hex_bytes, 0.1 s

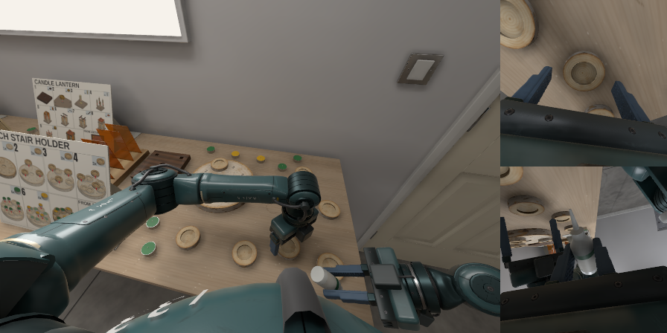R 156 416 118, -85 50 17, -20 0 -98, 28. L 106 494 243, 1 100 0, 84 0 55, 92. Base. Head 12 42. Camera 540, 0 67 74, 100 0 0

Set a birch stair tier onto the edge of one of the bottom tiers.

800800800800800800FF08027F585A8008008002A1800800800800800
